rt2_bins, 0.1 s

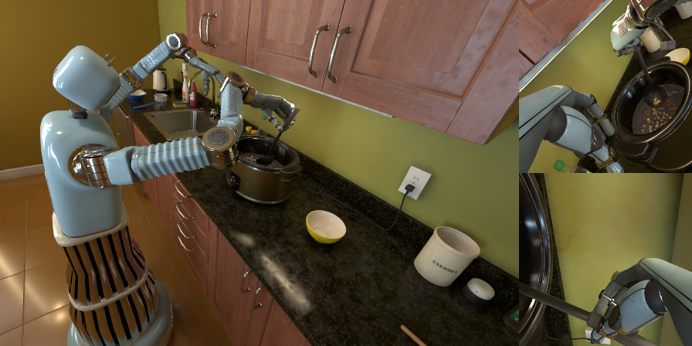R 664 -247 345, 3 -75 -66, 100 3 2, 16, tips 16 73 128, 24 105 128, 7 105 128, -11 105 122, -28 103 106. L 555 115 384, 0 0 -100, -71 71 0, 46, tips 16 -58 127, 25 -120 127, 6 -121 127, -11 -121 123, -27 -124 106. Camera 25 -849 652, 58 63 -52, 78 -61 13

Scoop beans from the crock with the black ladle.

0 129 132 129 114 129 130 253 128 128 128 128 128 128 128 128 128 128 128 128 128 128 128 128 128 128 128 128 128 148 128 128 128 128 128 128 128 128 128 128 128 128 128 128 128
